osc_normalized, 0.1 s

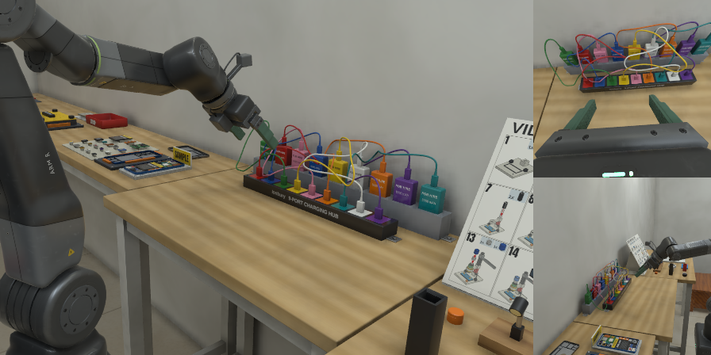R 511 54 174, 71 1 -70, 1 -100 0, 96. Base. Camera -130 -672 385, 65 70 -29, 74 -67 4

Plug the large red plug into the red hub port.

[-0.002, -0.002, 0.005, 0.000, 0.000, 0.000, -1.00, 0.000, 0.000, 0.000]
